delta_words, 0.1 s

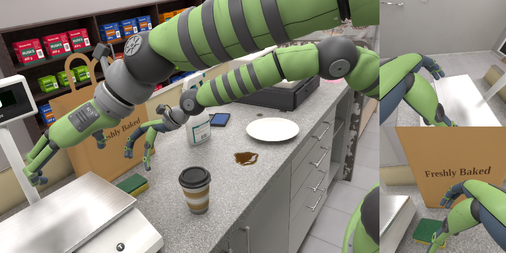R -218 459 737, -48 78 -40, -68 -5 73, 91, tips 15 -12 143, 23 94 144, 6 94 144. L -252 257 445, -45 79 42, 68 0 73, 106, tips 15 19 143, 23 -102 144, 6 -101 144. Camera 558, -6 44 90, 99 13 0

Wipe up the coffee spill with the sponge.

R left 24 down 23 near 12 tipaway 1 tipright 1 open 1t500500500i500500500m500500500 L left 1 near 4 tipaway 0t500500500i500500500m500500500
